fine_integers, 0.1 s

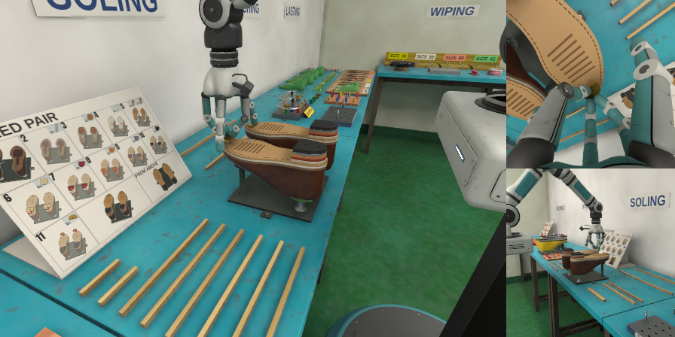R 600 32 975, 0 0 -100, 100 0 0, 10, tips 0 -13 146, 90 -29 145, 8 11 146, -7 9 146, -90 -30 144. Base. Camera 293 574 1209, 36 -80 -48, -92 -40 -1
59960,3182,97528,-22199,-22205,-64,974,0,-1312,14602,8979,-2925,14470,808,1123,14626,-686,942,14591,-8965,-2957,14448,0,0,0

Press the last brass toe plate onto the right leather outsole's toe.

59918,3045,97540,-22199,-22206,-74,0,0,-842,14361,9027,-2945,14467,591,770,14406,-408,643,14379,-8970,-2968,14442,12,-24,-1
